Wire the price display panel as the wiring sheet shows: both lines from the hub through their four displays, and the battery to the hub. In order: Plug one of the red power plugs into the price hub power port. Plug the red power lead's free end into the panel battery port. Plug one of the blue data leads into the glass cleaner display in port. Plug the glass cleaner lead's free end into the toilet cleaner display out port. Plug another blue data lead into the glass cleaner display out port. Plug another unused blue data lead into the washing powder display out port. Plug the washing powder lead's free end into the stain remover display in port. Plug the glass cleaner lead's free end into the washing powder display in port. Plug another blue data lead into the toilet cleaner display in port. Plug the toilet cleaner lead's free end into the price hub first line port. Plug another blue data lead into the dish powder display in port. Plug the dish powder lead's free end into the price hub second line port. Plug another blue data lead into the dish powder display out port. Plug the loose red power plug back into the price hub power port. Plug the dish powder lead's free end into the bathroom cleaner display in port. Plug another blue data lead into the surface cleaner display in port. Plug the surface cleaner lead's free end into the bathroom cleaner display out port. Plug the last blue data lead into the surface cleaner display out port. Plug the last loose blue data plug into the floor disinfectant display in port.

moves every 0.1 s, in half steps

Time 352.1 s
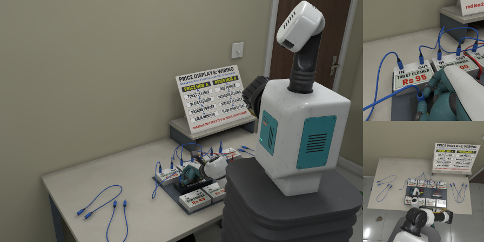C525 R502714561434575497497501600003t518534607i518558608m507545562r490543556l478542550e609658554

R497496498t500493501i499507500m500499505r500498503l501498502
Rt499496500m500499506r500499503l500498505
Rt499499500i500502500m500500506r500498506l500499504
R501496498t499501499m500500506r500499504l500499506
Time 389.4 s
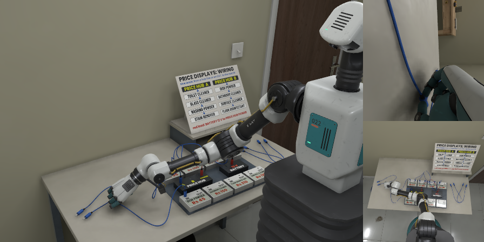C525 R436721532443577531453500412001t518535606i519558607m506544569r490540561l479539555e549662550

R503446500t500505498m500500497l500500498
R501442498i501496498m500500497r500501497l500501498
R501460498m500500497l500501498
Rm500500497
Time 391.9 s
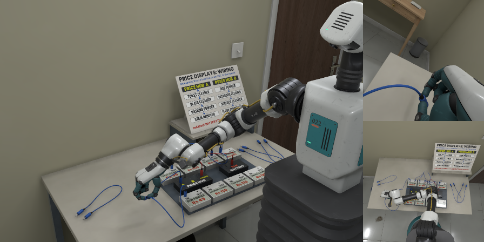C525 R472693502490598483410484459002t517535606i519558608m507545563r490543556l478542551e560649573

R537480473483514486500t501505498i500496498
R527484478487512490500
R516490487
R505496494497502498500
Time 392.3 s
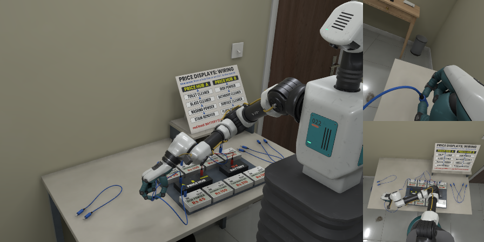C525 R478690497495597474406487469002t518534606i518558608m507545563r490543556l478542551e561647575

R500498497
hold
hold
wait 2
R500500497
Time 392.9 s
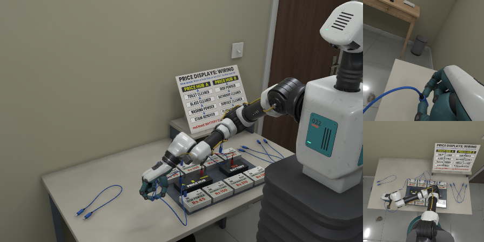C525 R478690497495596474406487469002t518534606i518558608m507545563r490543556l478542551e560647575

hold
hold
R501498496
hold
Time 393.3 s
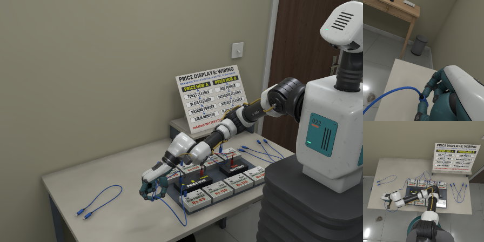C525 R478690497495596474406487469002t518534606i518558608m507545563r490543556l478542551e561647574

hold
R500496497 B499499497
B497497487
B494494472
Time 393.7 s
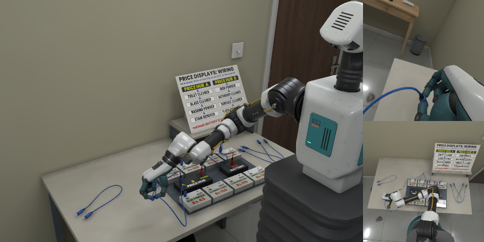C525 R478690499495596474405487470002t518534606i518558608m507545563r490543556l478542551e562647576

B491491458
B487488446
B485486437
B484484430
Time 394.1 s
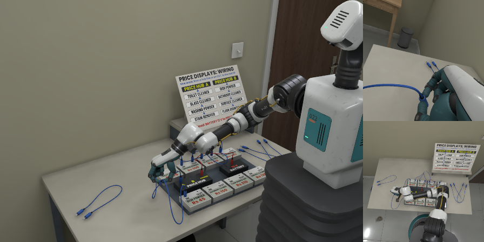C525 R485690527491596475402487485002t518534606i518558608m507545563r490543556l478542551e579647590

B483484427
B482484425
B483485429
B485486435
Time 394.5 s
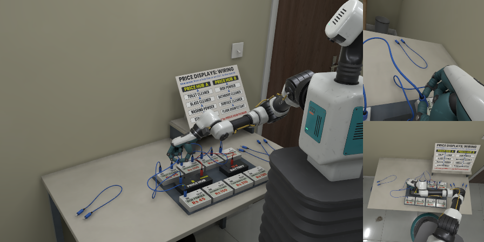C525 R501690564486596477401487506002t518534606i518558608m507545563r490543556l478542551e607648604

B487488444
B490490456
B493493470
B497497484
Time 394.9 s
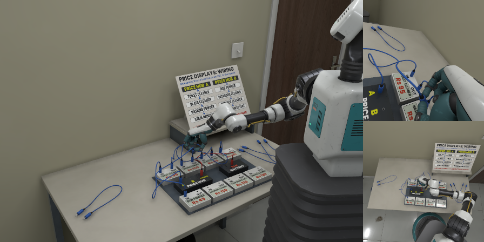C525 R515690583483596479403487519002t518534606i518558608m507545563r490543556l478542551e626648610

hold
hold
hold
hold
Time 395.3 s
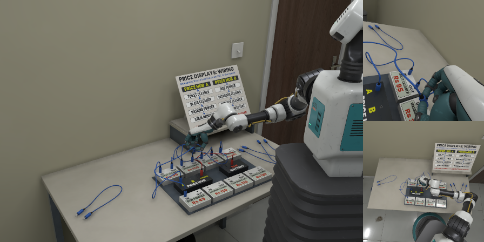C525 R516690585483596480403487521002t518534606i518558608m507545563r490543556l478542551e627648610

hold
hold
hold
hold
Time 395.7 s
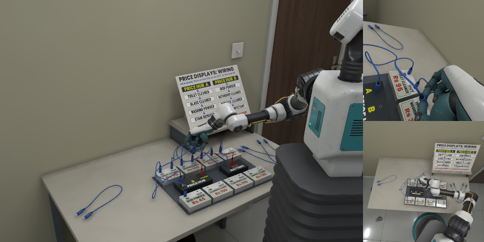C525 R517690585483596480403487521002t518534606i518558608m507545563r490543556l478542551e627647610

hold
hold
hold
hold
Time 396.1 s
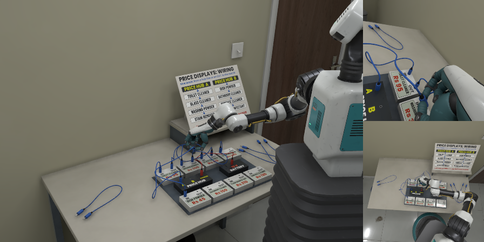C525 R516690585483596480403487521002t518534606i518558608m507545563r490543556l478542551e627647610

R497504490492502501500
R496510482482506504500
R495514471473510505500
R494512462468510505500
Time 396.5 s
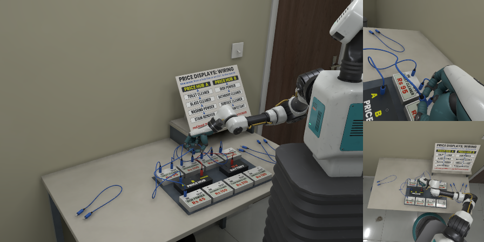C525 R516692582480593470404488526002t518534606i518558608m507545563r490543556l478542551e628651607

R491510460465512508500
R491508460463514509500
R493508461464512507500
R493508464464512507500
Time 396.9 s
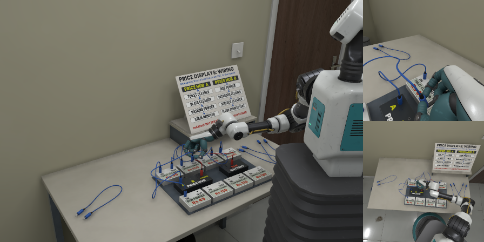C525 R514694573472581449407491537002t518534606i518558608m507545563r490543556l478542551e631658600

R492514468467512507500
R492520471469512506500
R495532478476508504500
R497540485485506503500
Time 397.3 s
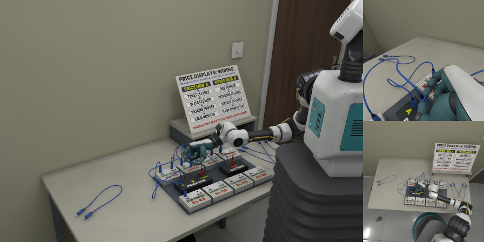C525 R512698567464567435411496545002t518534606i518558608m507545563r490543556l478542551e632665591

R498528493t500504498i501495497
R498508496
hold
hold
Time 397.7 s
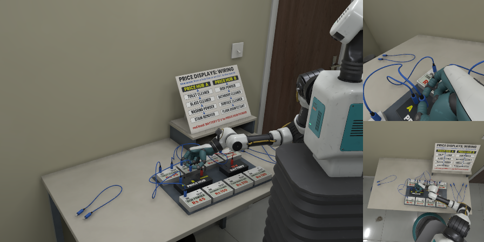C525 R512702566462565434412497547002t518534606i518557608m507545563r490543556l478542551e632667588

hold
hold
hold
hold
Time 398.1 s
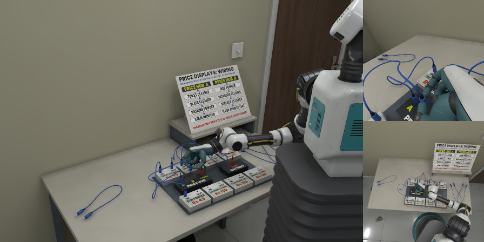C525 R512702566463565434412497547002t518534606i518557608m507545563r490543556l478542551e632667588

hold
hold
hold
hold
hold
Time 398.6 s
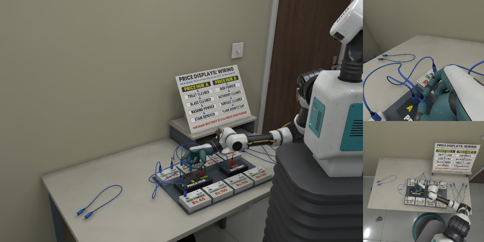C525 R512702566463565434412497547002t518534606i518557608m507545563r490543556l478542551e632667588

R501508498497500500500
R503516500496500502500
R503522500
R501522498499500502500t500505498
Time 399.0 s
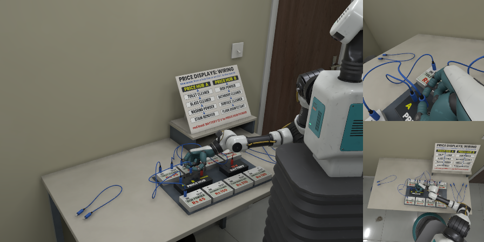C525 R512705566462563433412497547002t518534606i518557608m507545563r490543556l478542550e633667587

R500516497
R498512499
R498508499
R500508497
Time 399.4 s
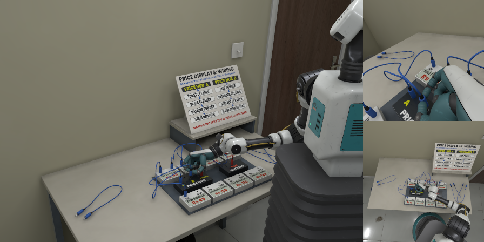C525 R512708566462563432412496547002t517534606i518557608m507545563r490543556l478542550e632668586

R500508497
R500508497
hold
hold
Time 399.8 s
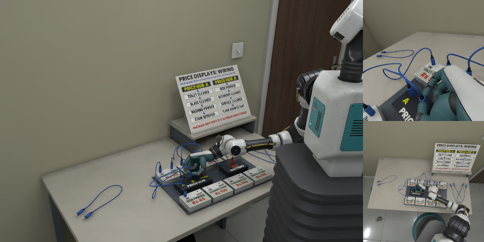C525 R512710566462563432412496547002t517534606i518557607m507545563r490543556l478542550e632669585

hold
hold
R500498500501500498500
R500498500509500495500t501509496i502492496r500500501l501500501
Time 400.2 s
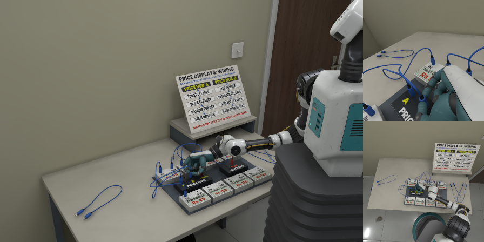C525 R512710566462563433412497547002t517534606i518557607m507545563r490543556l478542550e632669585

R501498498517500491500t501513494i502488494
R500500497519502489500t501513493i502488493
R498504499517502491500
R501508498t502516491i503485491r500500499
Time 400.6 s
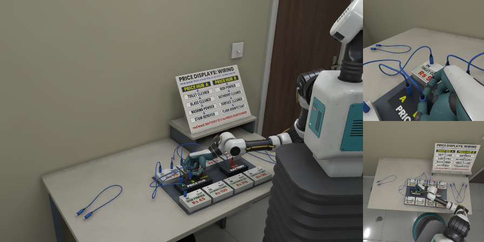C525 R512710567466573441412497547001t518535606i518558608m507545563r490543557l479542551e631671582

R503514500t502518489i504483489
R503520500501500498500t502521487i504481487
R501522498t502523485i504479485
R503526500t503525482i506477483
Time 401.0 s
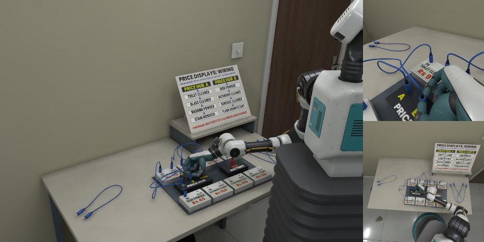C525 R513712567466574442412496547001t519535606i519557607m507545563r490543556l479542551e631671580

R503530500t503526481i506476482
hold
R504520498
hold
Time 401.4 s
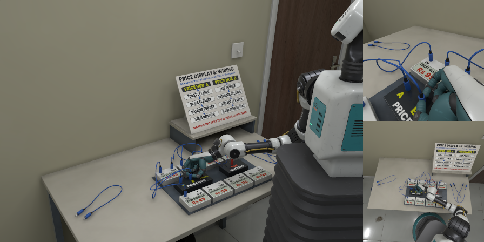C525 R513714567466574442412495547001t520535606i518558607m507545563r490543556l479542551e631672580

hold
R502518497
hold
R501510496
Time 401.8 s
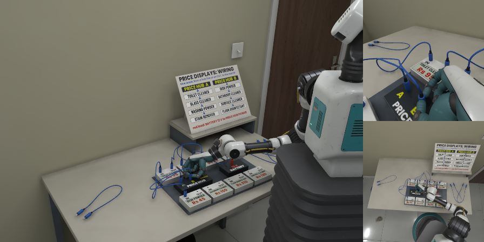C525 R513714567466574442412495547001t521535606i518558607m507545563r490543556l479542551e631672580

R500502497
R500498497
R498496496
hold
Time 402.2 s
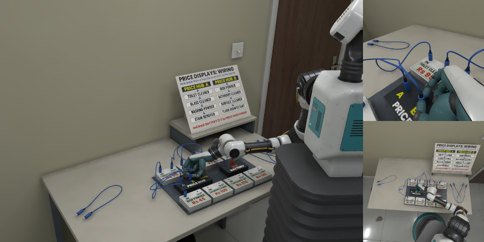C525 R513714567467575443412497547001t520535607i518557608m507545563r490543556l479542551e631672580

R499496494t501520487i505481487
Rt500507496i501493496
Rt500499500i500501500
Rt500496500i499503500
Rt500494500i499505500
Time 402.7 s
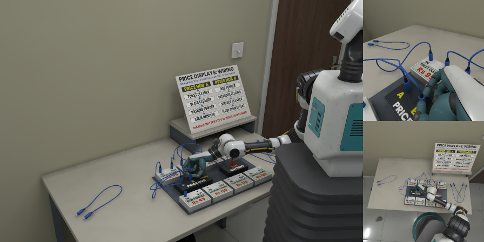C525 R513713567467575442412497547003t520534607i518559608m507545563r490543556l479542551e631672580

Rt499494501i499507500m500499505r500500503l500498502
Rt498497500i499504499m500500506r500499504l500499503
Rt498500500m500500506r500498507l501498506
R500496500m500500506l500500504
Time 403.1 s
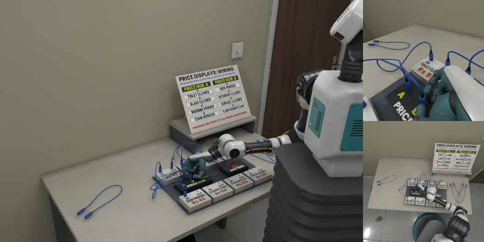C525 R513713567467575442412497547010t518529607i518565608m507544569r490541561l479540555e631672580

R503488505i500499500m500499505r500501503l500500503
R507478513r500500502l500500502
R512468520r500500502
R513462523
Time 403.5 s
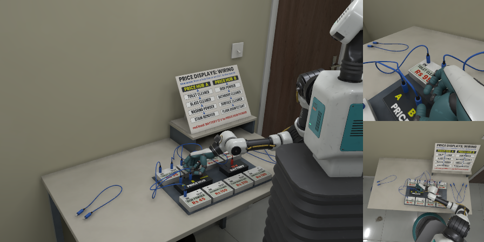C525 R514710570467575442412497547009t518530607i518564608m507543574r490541565l478540558e633668585

R509472515r500499501l500499501
hold
Rl501499501
hold
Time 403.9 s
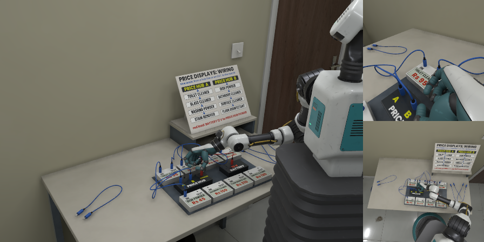C525 R515706572466575442412497547009t518530607i518564608m507543574r490540566l479539560e634665590

hold
hold
R502480501
R506460502
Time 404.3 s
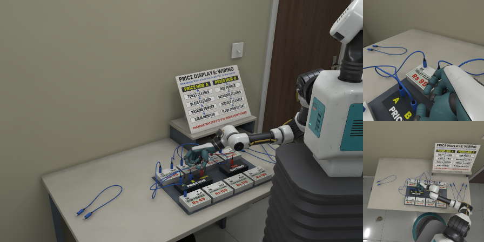C525 R516704572466574442412497547009t518530607i518564608m507543574r490540566l479538560e634665591

R505442497500498500500
R503434490l500501499
R500438484r500501500
R497450485
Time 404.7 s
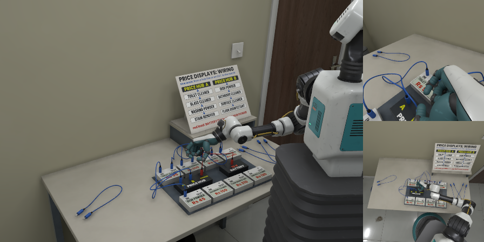C525 R516693570467574442412497547009t518530607i518564608m507543574r490540567l478539561e634659598

R499468489
hold
Rl501501497
R500492500l502501496
hold
Rl502501495 B502501501
